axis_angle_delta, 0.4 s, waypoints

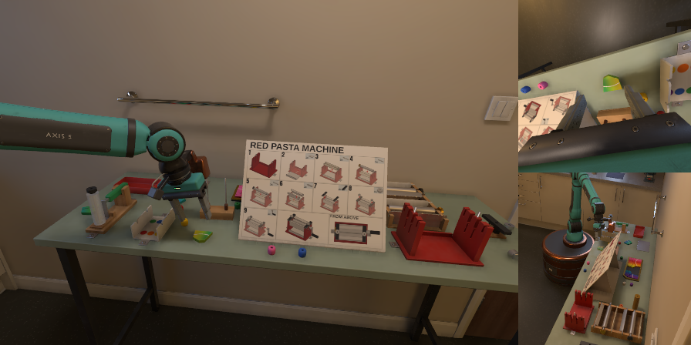R 185 -684 934, 1 -25 -97, 45 87 -22, 69. Base. Camera -455 -662 1343, 87 -28 -41, -29 -96 3

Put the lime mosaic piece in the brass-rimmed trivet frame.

position: 0.9 -0.9 -0.9; rotation: -0.18 -0.26 -0.95 38.0
base: 0.0 0.0 0.0
